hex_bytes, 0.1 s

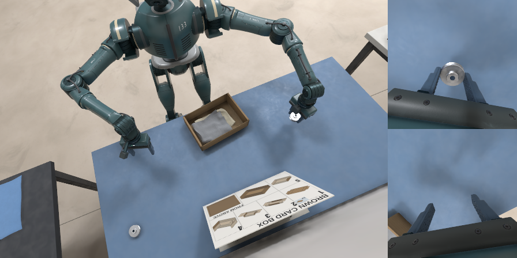R -329 844 287, 0 98 -18, -100 0 -3, 80. L 397 929 474, -1 100 -1, 48 -1 -88, 49. Base. Camera 1776, -10 90 42, 99 11 0

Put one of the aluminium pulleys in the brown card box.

80080080080080080044F7757B2798800800800980800800800
